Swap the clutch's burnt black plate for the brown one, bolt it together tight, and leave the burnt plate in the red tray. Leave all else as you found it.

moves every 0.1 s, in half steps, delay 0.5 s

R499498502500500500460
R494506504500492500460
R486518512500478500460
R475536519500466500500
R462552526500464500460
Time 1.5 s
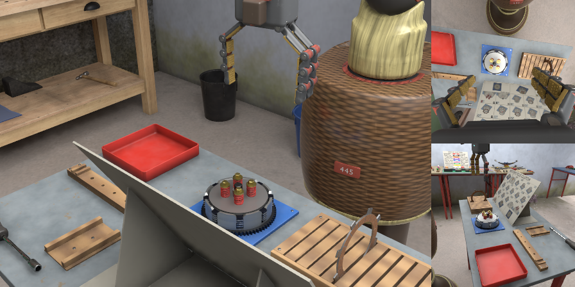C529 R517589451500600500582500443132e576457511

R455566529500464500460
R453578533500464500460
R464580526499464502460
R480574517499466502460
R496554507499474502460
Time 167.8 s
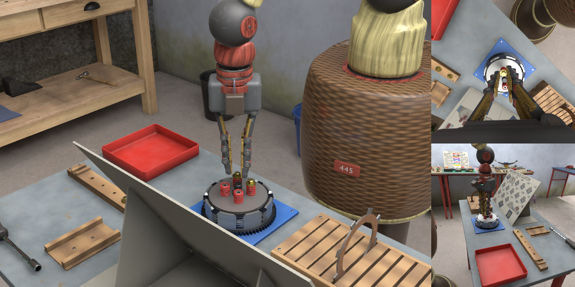C529 R505630459500600500599500484016e551474496

R503496503500622500500
R502498501499622502500
R502498501499622502500
R502498501500622500500
R502496501500622500500
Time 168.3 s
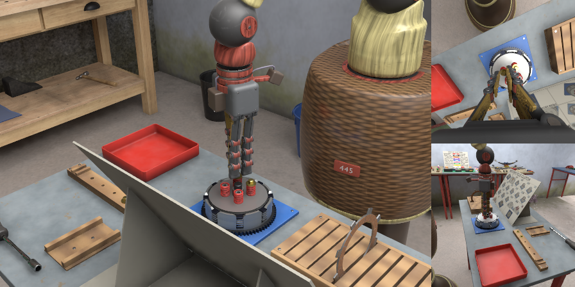C529 R505630460500600500532500405016e551474496

R502496501500622500500
R502496501500620500500
R501502503500620500500
R499512502502622501500
R502514501502596501500
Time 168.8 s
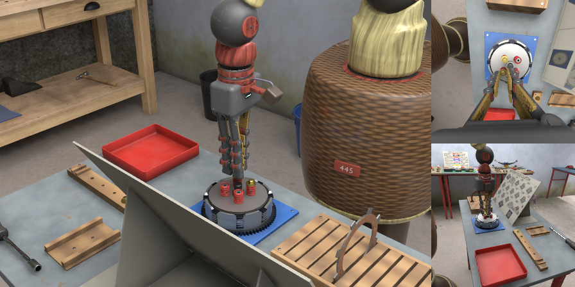C529 R505630460500600500430500428016e551474496

R502508501499550502500
hold
hold
hold
R501500503501498498492
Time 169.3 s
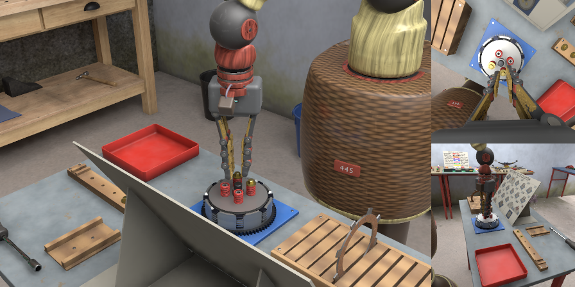C529 R505632460500600500404500527016e550475495

R501500503501498498492
R501500503500498500492
hold
R504500501500500500487
R501500503
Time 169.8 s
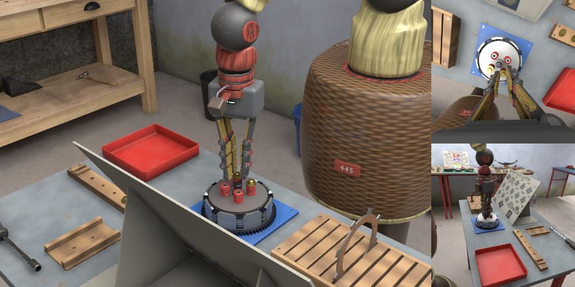C529 R505632459500600500408500539016e550475495

hold
hold
hold
hold
hold
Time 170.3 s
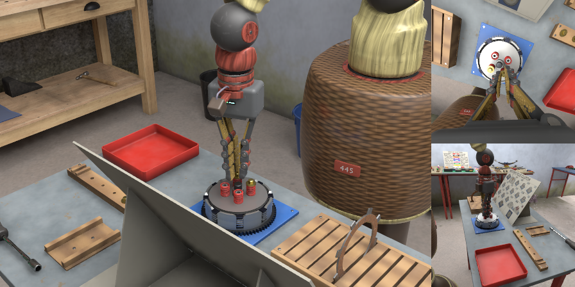C529 R505632459500600500408500539008e550475495

hold
R501498503500472500500
R501498503500424500500
R501498503500390500500
R501498504500378500500
